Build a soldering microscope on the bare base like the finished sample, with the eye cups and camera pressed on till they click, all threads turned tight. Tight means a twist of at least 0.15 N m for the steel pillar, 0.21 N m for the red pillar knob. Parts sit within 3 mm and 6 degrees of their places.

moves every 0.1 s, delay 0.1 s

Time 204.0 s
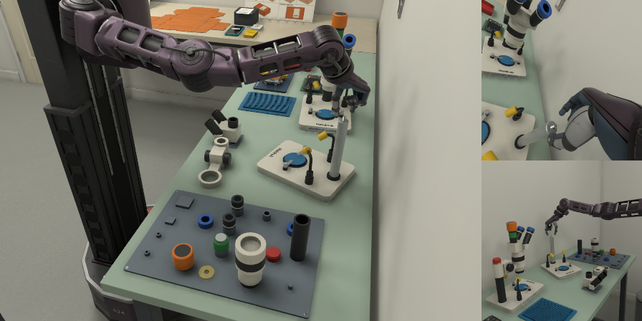C536 R562610448501600500588500547021t512516604i513563605m505536563r492534555l482533550e477577436

hold
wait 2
Rt500497501i501505501m500500504
Rt500488501i503514501m499506521
Rt500480500i504521500m499527538
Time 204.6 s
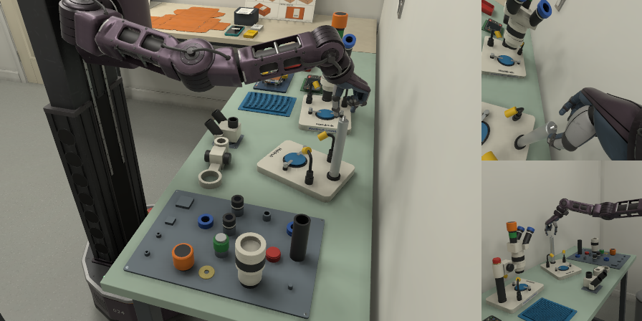C536 R563610448501600500588500547024t512514605i513566606m505536565r492534555l482533550e478577437

Rt500478498i505519498m500548536
Ri503512498m502543522
Ri503506498m500530505
hold
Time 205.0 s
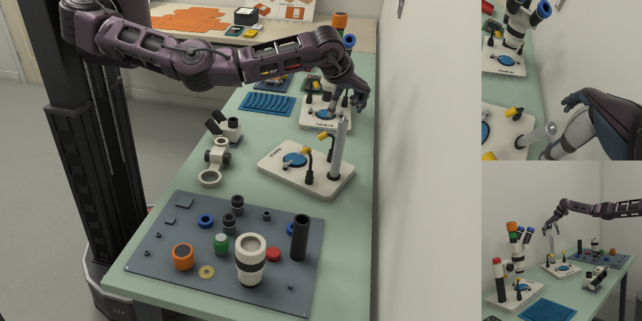C536 R563610448501600500588500547080t512492604i518588605m505581606r492534555l482533550e478577437

Rm500506499
Rt500503501i500498501m500499500
R499500501t500516501i500484501m500489500
R499502501
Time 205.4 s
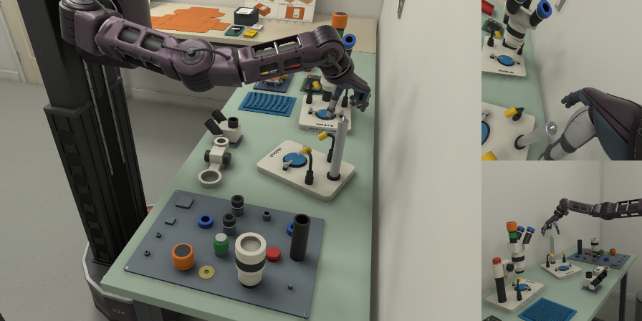C536 R563610448501600500588500547080t512492604i520588605m505588606r492534555l482533550e478577437

R499505501m500489500
R499507501500500501500t500510500i500490500m500489500
R499508501t500506500i500489500m500488500
R499509501t500508500i500495500m500489500
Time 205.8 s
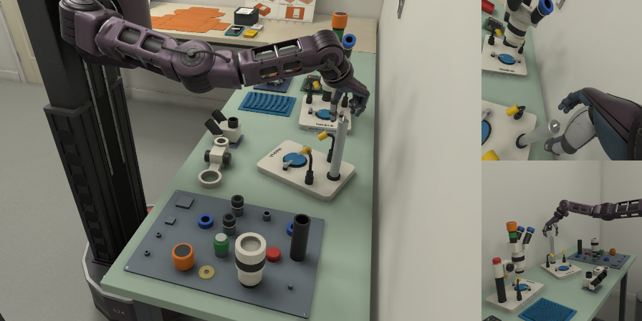C536 R562613448500600500588500547049t512509605i520569605m505572606r492534555l482533550e478578437

R499509501i500496500m500495500
R499509500m500496500
R499507501t500501500
R499505501t501509498i500494499m500494498r500500499l501500499
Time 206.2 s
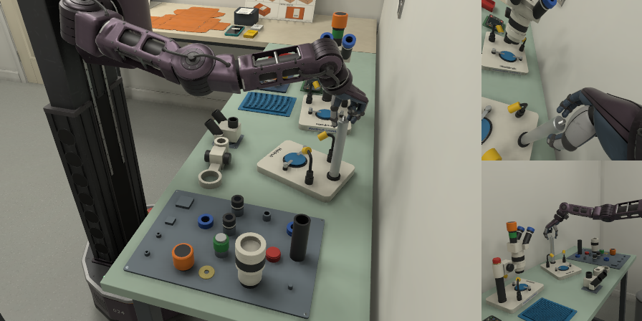C536 R562617448500600500588500547036t512515605i520564605m505564606r492534555l482533550e477580437

Rt500501500i500499500m500499500r500500501l501500500
Rm500501500
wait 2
R500499502t500505500i500495500m500495500
hold
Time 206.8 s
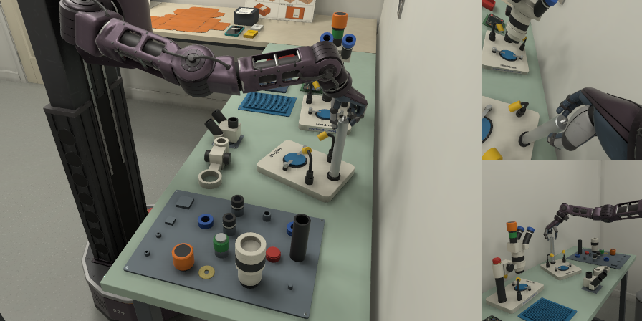C536 R562618448500600500588500547034t512516605i520562605m505563605r492534556l483533550e477581437

Rt500505500i500494500m500495500
Rt500504500i500494500m500495500
Rt500502500i500494500m500495500
Rt500499500i500494500m500495500
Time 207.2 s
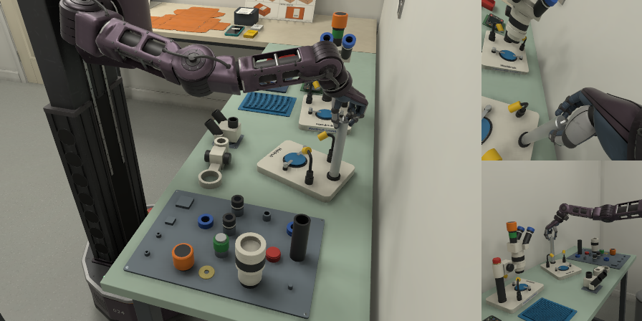C536 R563618448500600500588500547023t512521605i520556606m505557605r492534556l483533550e477580438

Rt500502499i500499499m500499499
Rt501513497i499495498m500495498r500500499l500500499
Rt502524492i499491496m500491495r500500497l500500498
Rt503529489i498487495m499487494
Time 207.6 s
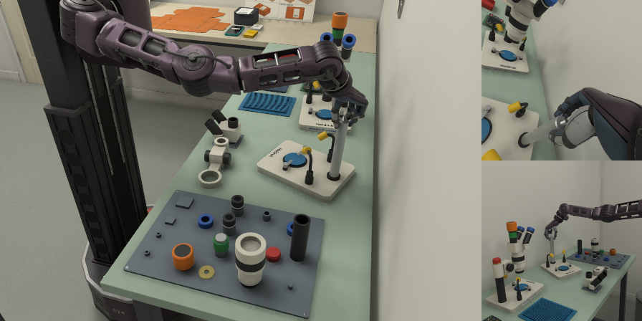C536 R563618448500600500588500547020t513521604i520553605m505555605r492534556l483533550e477580438

Ri498487495l500500498
Ri498487495r500500498l501500498
Rr500500498
R500499501500501499500r500500498l500500498
R500499502500504499500
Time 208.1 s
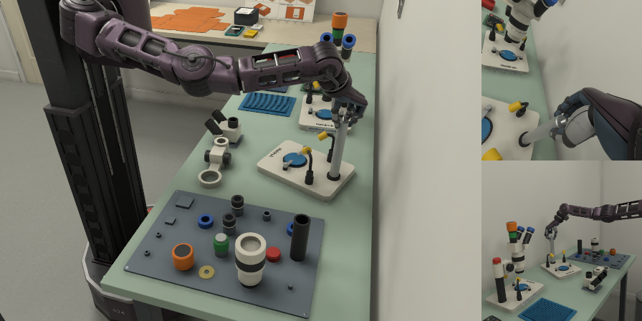C536 R562618448500600500588500547016t513524604i521552605m504554605r492534552l483533547e477580438

R500499502500508500500r499500498l500500498
R500499502500511500500
R500499502500511500500r500500498l500501498
R500499501500511500500
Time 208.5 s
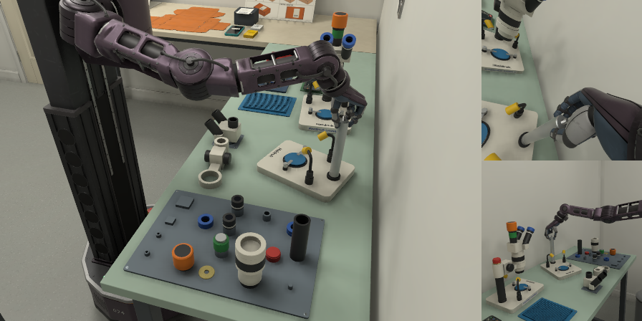C536 R562618448500600500592500538016t511524604i521551605m504554605r492533550l482533545e476582436

R500499501500511500500
R500499501500511499500t506527489i497488496r500501499l500501499
R500499501499511499500e498499495
R500499500499511500500t509527489m500487494
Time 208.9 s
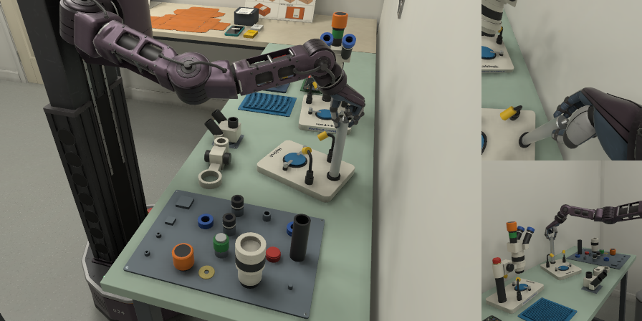C536 R562618448500600500597500523016t509524604i521550604m504554605r492534548l482534543e475584434

R500499500500512500500
R500499500500512500500t511527489m500486494r499501499l500501500
R500499500500511500500
R500499500500509500500t513527489
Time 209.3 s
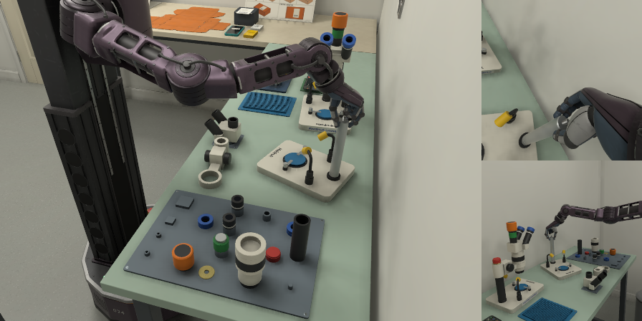C536 R562618448500600500600500508015t506524604i521549605m505555605r492534548l482535543e474584433

R500499500500506500500
R500499500499505500500t515528489r500501500
R500499500499505500500
R499499501500499500500
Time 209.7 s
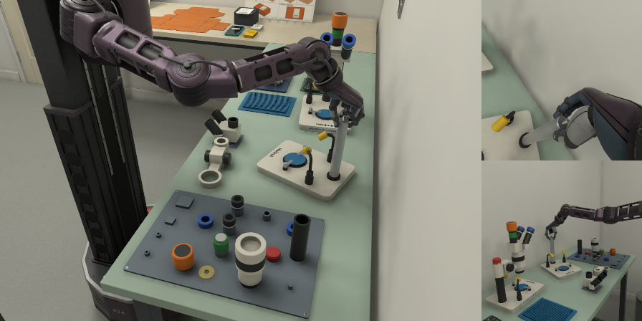C536 R563618448500600500600500499015t506524604i521549605m505555605r491535547l482535543e474584434

Rt516528488i497489495
hold
Rt517528488
hold
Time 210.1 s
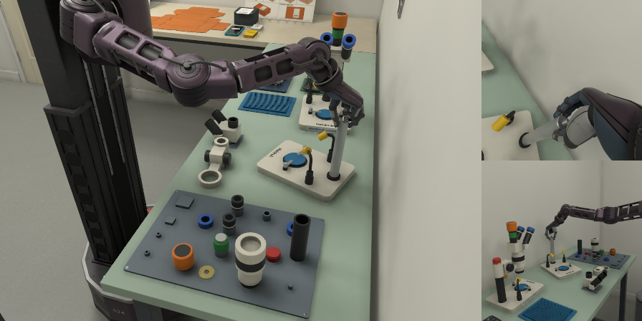C536 R563618448500600500600500501016t507524604i521549605m505555605r491536547l482535543e474584433

Rt513521493i497492497m499489496
Rt503506499i499497499m500497499
Rt499499500i500501500m500501500
Rt497497500i501503500m500503500
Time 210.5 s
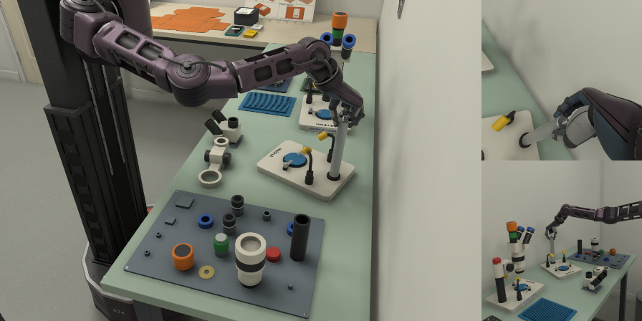C536 R563618448500600500600500501016t511523604i520550605m505555605r491536547l482535543e474584433

Rt498495499i501507500m500505500
Rt501493500i500511500m500508500r500499504l500500502
R500500501t503495500i499510500m500504500r500499503l500498504
Rt504498501i499505501m500501500r500498506l501498505
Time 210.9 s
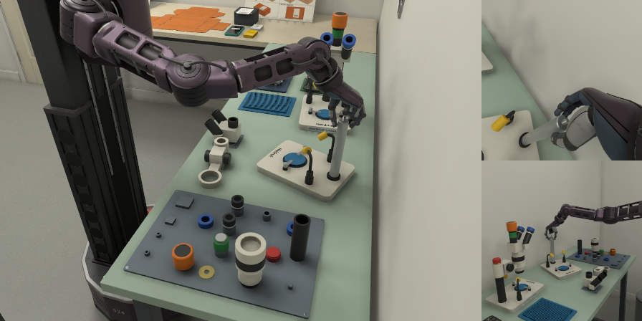C536 R563618448500600500600500500028t508518604i521557605m505561605r491536548l482535543e474584433

Rr500499504l500499503
Rr500499504
Rt501501500l500500501
hold
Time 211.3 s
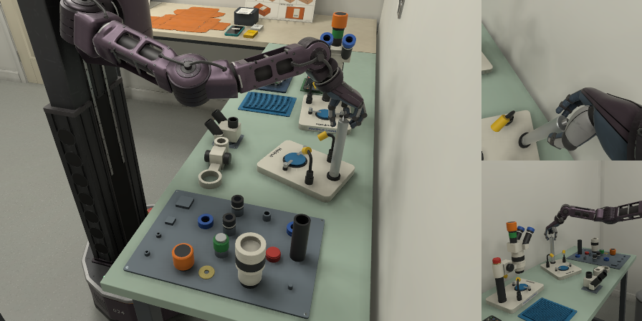C536 R563618448500600500600500500033t512516605i521562606m505562605r492533555l481534548e474584434

Rr500500501
Rl501500501
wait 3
Rt500494500i499506500m500506500l500499501
Rt500491500i499509500m500509500
hold
hold
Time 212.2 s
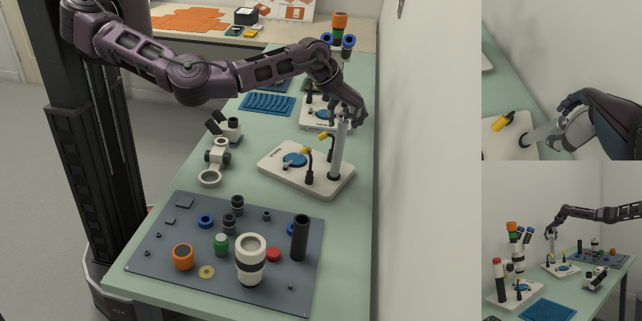C536 R563618448500600500600500500045t512511605i520568606m505569605r492533556l482533550e474584434

hold
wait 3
R499498501
R499495501
R499490501
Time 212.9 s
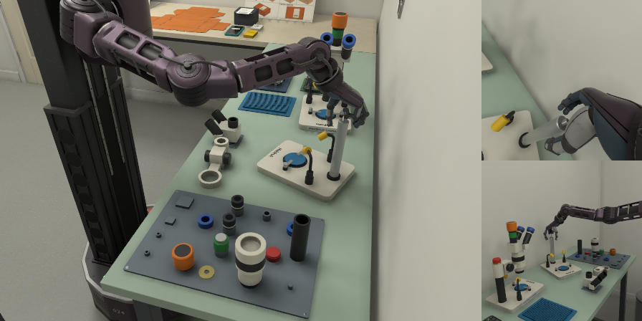C536 R563618448500600500600500500050t512508605i520571606m505571605r492533556l482532550e474584434

R499483499500501500500
R498479495500502500500
R495483484500506500500
R491490471500509500500
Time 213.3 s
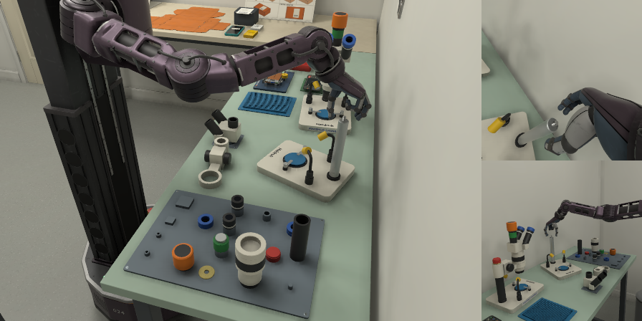C536 R562611446500600500600500498050t512508605i520571606m505571605r492533556l482532550e475581433

R487498459500512500500
R483506453500514500500
R479512452500514500500
R475515453500512500500
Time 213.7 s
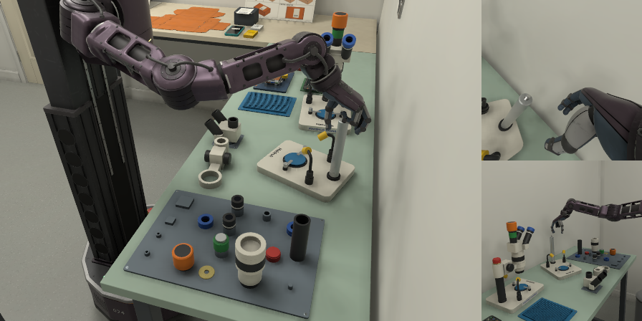C536 R557612428500600501598500479050t512508605i520571606m505571605r492533556l482532550e469581425

R473517456500509500500e473508475
R471518457499507500500
R470519458
R470518459
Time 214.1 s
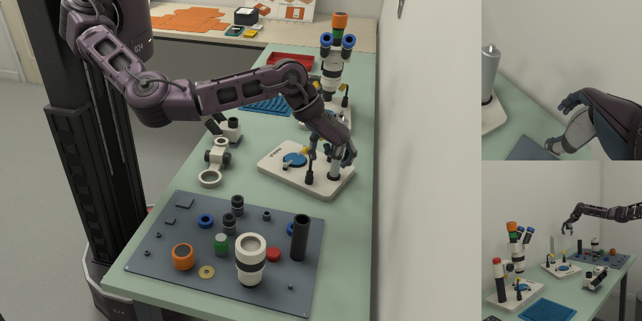C536 R545619408501600500594500467050t512508605i520571606m505571605r492533556l482532550e458585414

R472516460
R474514463500499501500
R479512469500498501500
R484510475500498500500
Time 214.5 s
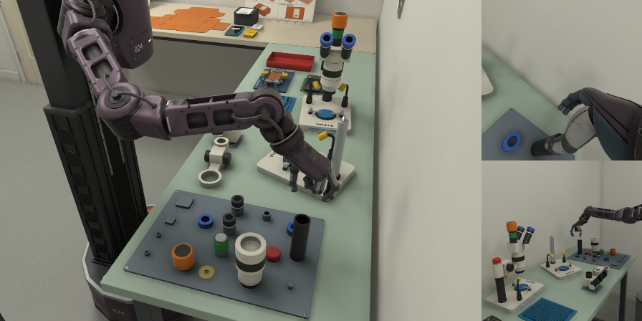C536 R534626391500600500595500468050t512508605i520571606m505571605r492533556l482532550e446588407

R490507483500498500500
R494504491
R497501497
hold
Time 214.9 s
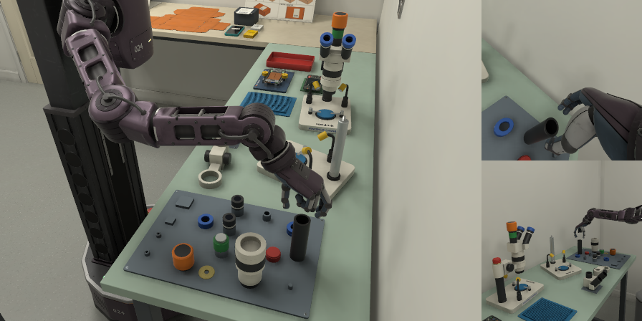C536 R530629384500600500595500470050t512508605i520571606m505571605r492533556l482532550e443588406

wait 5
R500498501
hold
R500499502
hold
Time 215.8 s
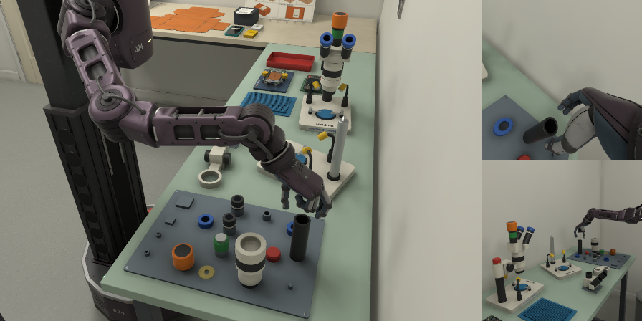C536 R530629384500600500595500470050t512508605i520571606m505571605r492533556l482532550e443588406

hold
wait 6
R500503500500499500500
R500507500
R501513500499499499500
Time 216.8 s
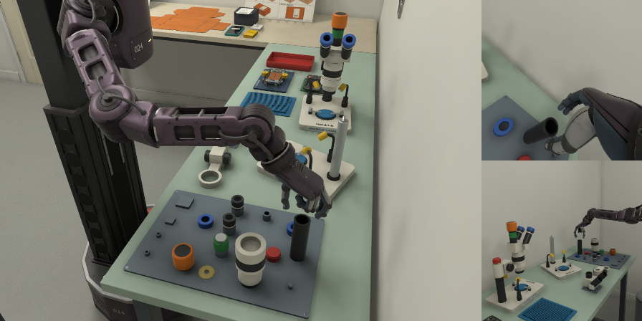C536 R530630384500600500596500470050t512508605i520571606m505571605r492533556l482532550e443589406

R501517500499499499500
R500516501
R499510502
R499505502
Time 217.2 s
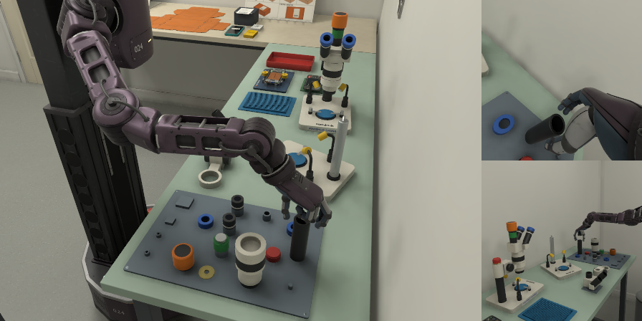C536 R531636384500600500596500472050t512508605i520571606m505571605r492533556l482532550e444591407

hold
hold
hold
Rt500505500i500497500m500495500
hold
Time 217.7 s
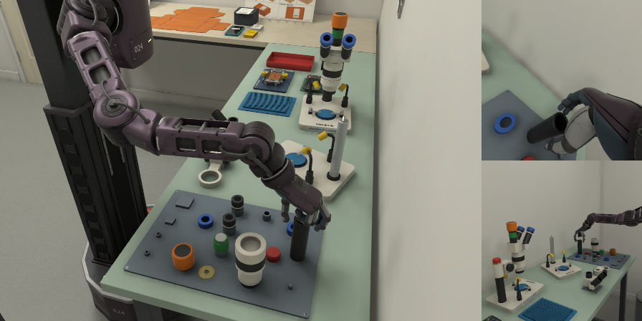C536 R531638384500600500596499472050t512508605i520571606m505571605r492533556l482532550e444592407

Rt500506500m500495500
Rt500504500i500495500m500495500
Rt500504500m500495500
Rt500504500i500495500m500495500
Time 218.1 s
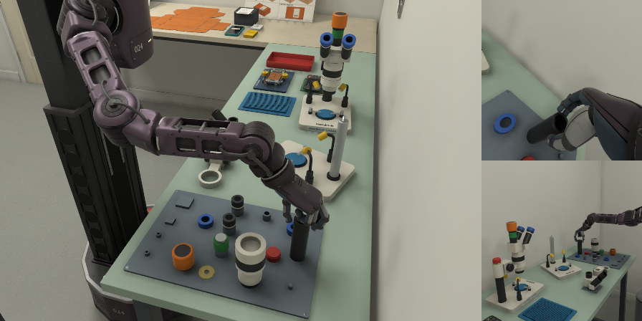C536 R531638384500600500596499472038t513514605i520566606m505564605r492533556l482532550e444592407

Rt500504500i500493500m500495500
Rt500504500m500495500
Rt500500499i500493500m500499500
Rt500502499i500498499m500499499
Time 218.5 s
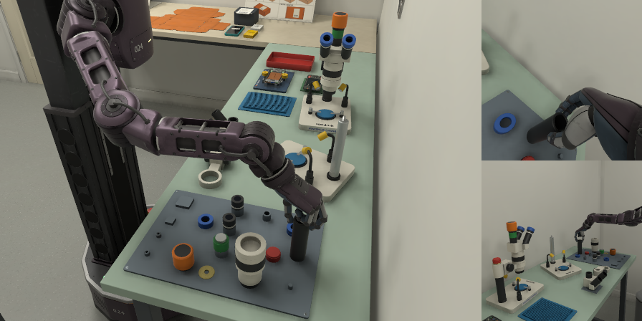C536 R531638384500600500596499472030t513517605i520559606m505559606r492533556l482532550e444592407

Rt501509498i500496498m500496498r500500499l500500499
Rt501517497i499494498m500493498r500500497l501500498
Rt501515497
Rl501500498
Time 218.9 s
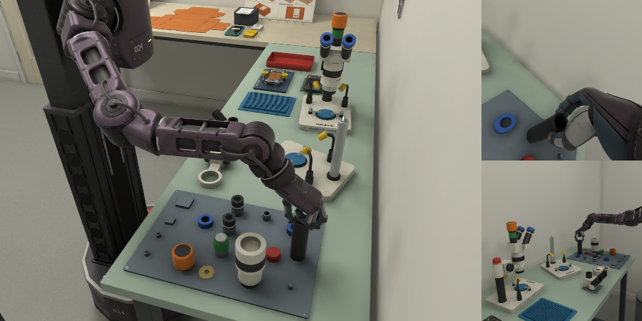C536 R531638384500600500596499472027t513518604i520558605m505559605r492533554l482532549e444592407

Rt501512498i500493499r500500498l501500498
Rr500500498
Rr500500498l500500498
R499497501
R500492502500499500500t501513497r500500498l500500498
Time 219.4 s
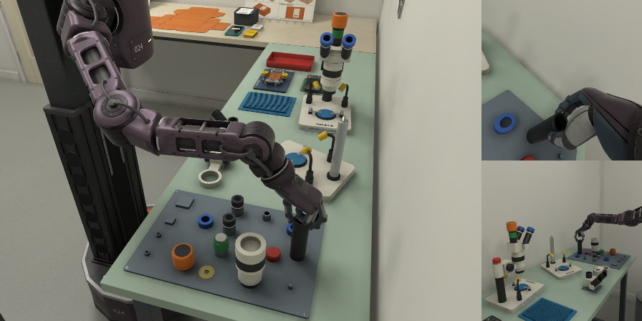C536 R531638384500600500596499472027t513518605i520558606m505559605r492533551l483533546e444592407

R502484507500497500500
R506476515500493500500
R511469524500489500500t502514497m500493498r500501498l500501499e507486499
R515464533500485500500t502516496i498492498m500492497
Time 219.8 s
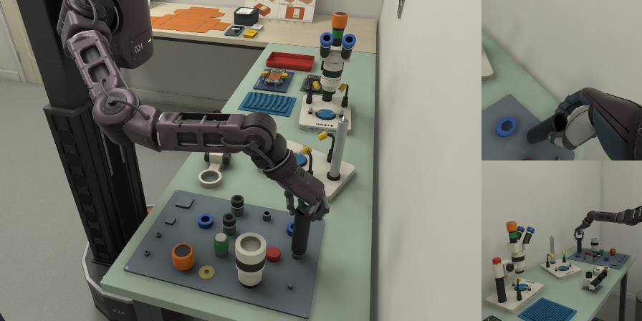C536 R532632387500600500597500476027t513518604i521558606m505559605r492533550l482533544e444590407

R517462537500484500500t502517496m499491497
R519462539500485500500t502518495i498491497r500501499l500501499
R519462540500486500500
R519461540500488500500
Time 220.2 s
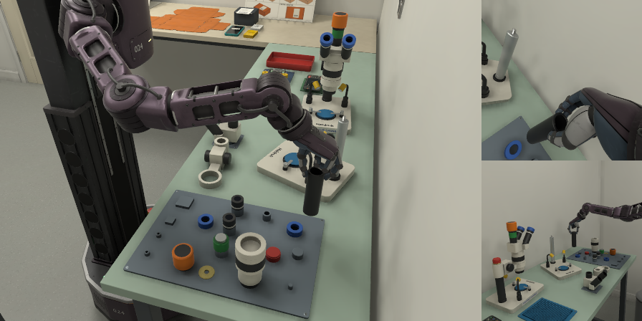C536 R539617401501600500600499498027t513518604i520558605m505558605r492534548l482534544e451584409

R519460538500492500500
R520460538500494500500t501518495r499501499l500501500e523473514
R519462539e521466513
R519462539500500500500e520465516
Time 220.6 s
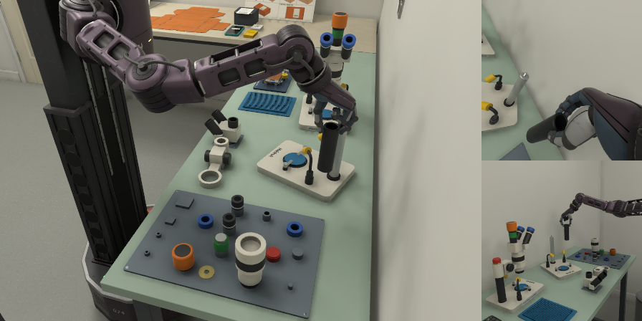C536 R548600417500600500599500512027t513519604i519558605m505558605r492535547l482535543e461575415

R520465540500503499500
R521470543500506499500e521475525
R519480543500508500500e518476525
R517490538500509500500e515483524
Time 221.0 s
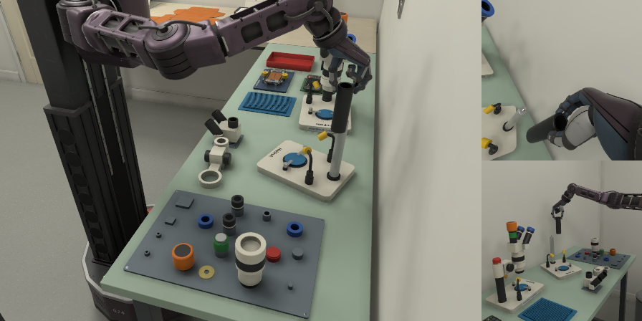C536 R557586434501600500600499508027t513519604i519558605m505558605r491535547l482535543e470562423

R512499529500507499500
R507504518500505499500t500515496i500492498m501492497r500501500
R502505508500503500500t500512498i500494499m501494498
hold
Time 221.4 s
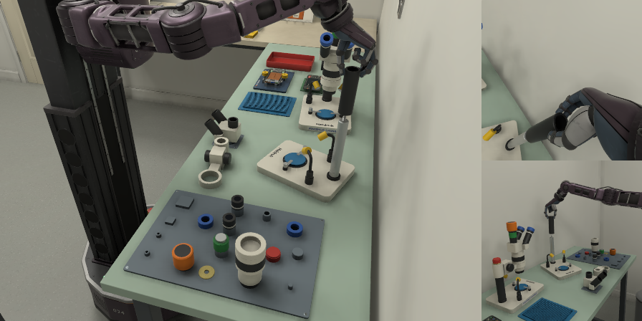C536 R562584447501600500600499498027t513519604i520558605m505558605r491536547l482535543e475558431

R499500502t500513497
hold
hold
hold
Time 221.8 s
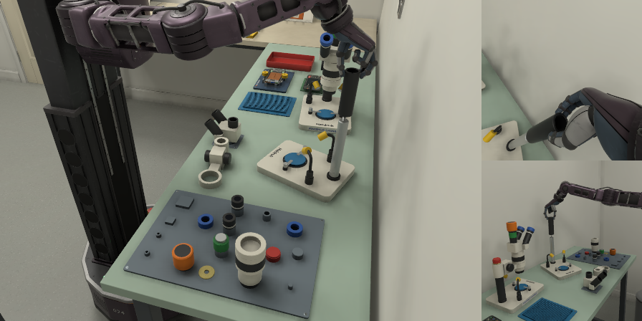C536 R562585447501600500600499497027t512518605i520558605m506559605r491536547l482535543e476558432

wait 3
Rt502513497
hold
hold
R499503502
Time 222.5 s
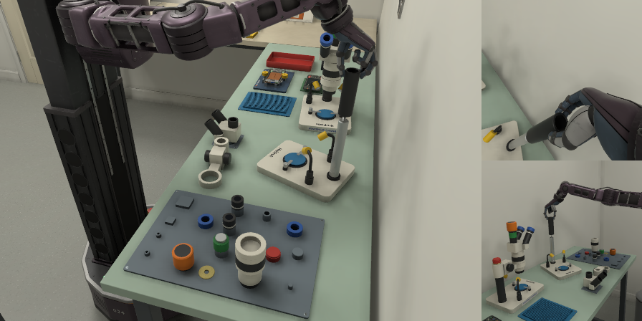C536 R562585447501600500600499497027t512518604i520558605m506559605r491536547l482535543e476558432

R499506503499500500500
R500508503498500500500
R500507503
R499504503
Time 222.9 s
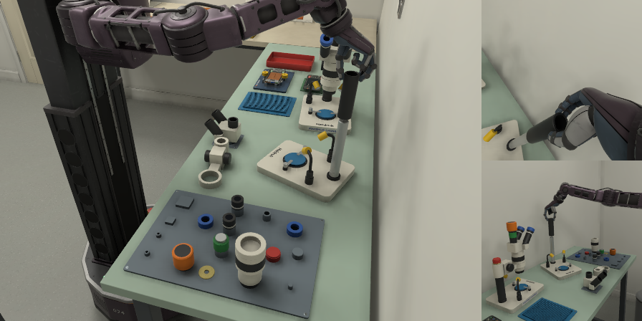C536 R563588447501600499600499497027t513518604i520558605m506559605r491536547l482535543e476559432

hold
hold
hold
hold
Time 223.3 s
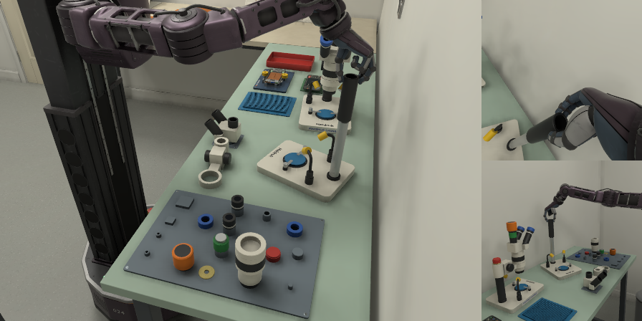C536 R563589448501600498600499497027t513518604i520558605m506559605r491536547l482535543e476560431

R499501502
R499502502
R499502501t503513497m499493497
R499501501
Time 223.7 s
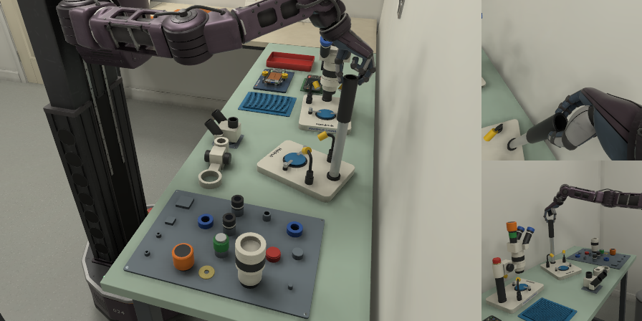C536 R562590448501600498600499497027t513518604i520558605m506559605r491536547l482535543e476560431

R500501501
hold
R500500501
R499500501t500513497m500494498
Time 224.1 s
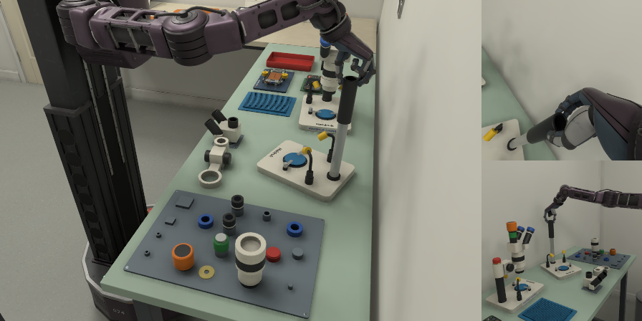C536 R563590448500600498600499497027t515518605i520558605m505558605r491536547l482535543e476561431

R499502502
R499503502
R499503501
R499503501
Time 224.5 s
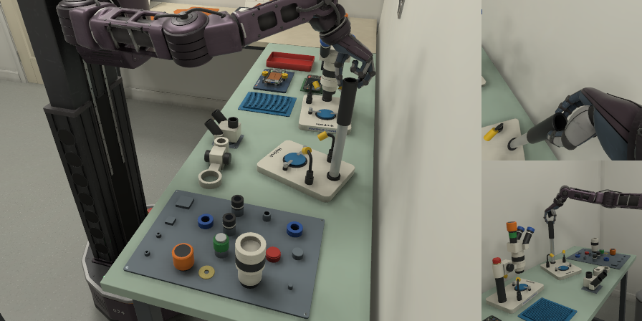C536 R563592448500600498600500497027t514518604i520558605m505558605r491536547l482535543e476562431

hold
Rt499513497
hold
hold
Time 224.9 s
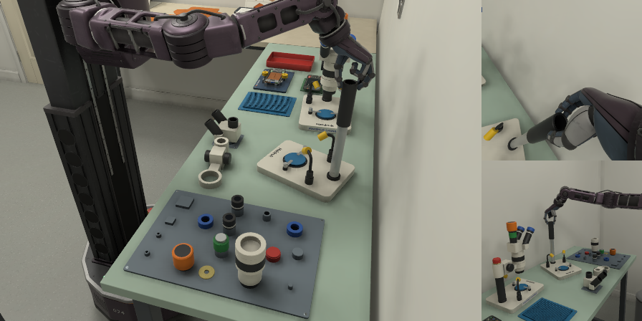C536 R563593448501600498600499497027t513518604i520558605m505558605r491536547l482535543e475562431

R499503501
R499508501501500500500
R499515501505500500500
R499519500509500500500
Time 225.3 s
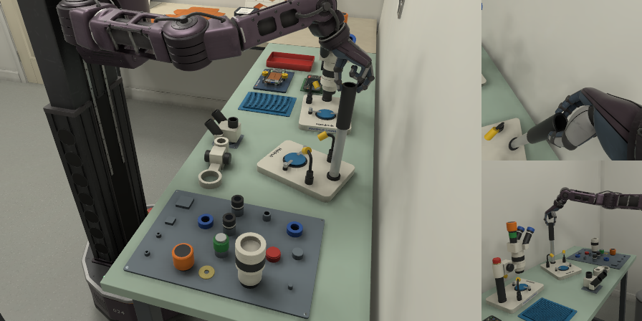C536 R563595448501600500600499497027t513518604i520558605m505559605r491536547l482535543e475563431

R499520498513500499500
R499520498516500499500
R499521499517500499500
R499521499517500499500
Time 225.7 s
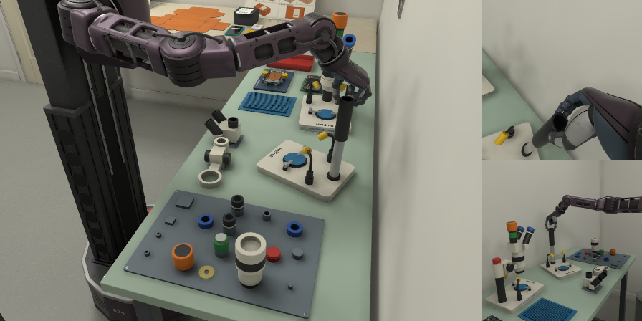C536 R563604447501598520600500497027t512518604i520558605m505559605r491536547l482535543e474570428

R499521499517500499500
R499521499518500499500
R499521499518500499500
R499522499517500500500t502514497i498493498m500493498
